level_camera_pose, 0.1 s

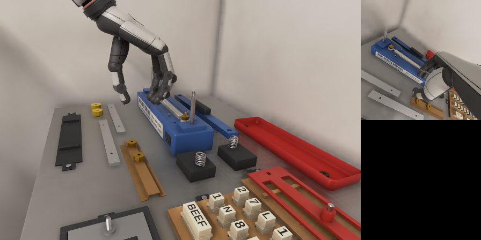R -89 156 533, 0 100 0, 92 0 40, 43, tips 22 31 177, 30 94 178, 6 96 178, -18 97 173, -39 99 155. Base. Camera 266, 2 38 93, 100 -5 0
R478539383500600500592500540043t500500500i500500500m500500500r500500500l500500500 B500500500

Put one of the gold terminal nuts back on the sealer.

R476540380500600500592501540031t500510500i500498500m500495500r500495500l500496500
